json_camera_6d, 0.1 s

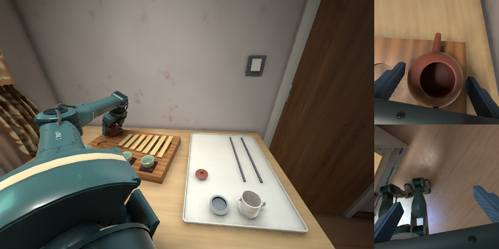R 456 209 -61, 0 88 48, 65 37 -67, 110. L -408 23 775, -45 67 59, 40 -44 81, 94. Base. Head 50 29. Camera 1269, 0 -88 -48
{"right": {"position": [0.456, 0.209, -0.061], "rotation": [0.761, -0.311, 0.569, 0.649, 0.365, -0.668], "gripper": 0.110}, "left": {"position": [-0.408, 0.023, 0.775], "rotation": [-0.798, -0.599, 0.066, 0.396, -0.439, 0.806], "gripper": 0.094}, "base": [0.000, 0.000, 0.000], "head": [0.864, 0.500]}

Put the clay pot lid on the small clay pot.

{"right": {"position": [0.456, 0.209, -0.061], "rotation": [0.761, -0.311, 0.569, 0.649, 0.366, -0.668], "gripper": 0.110}, "left": {"position": [-0.403, -0.005, 0.756], "rotation": [-0.796, -0.601, 0.069, 0.400, -0.438, 0.805], "gripper": 0.094}, "base": [0.000, 0.000, 0.000], "head": [0.866, 0.500]}
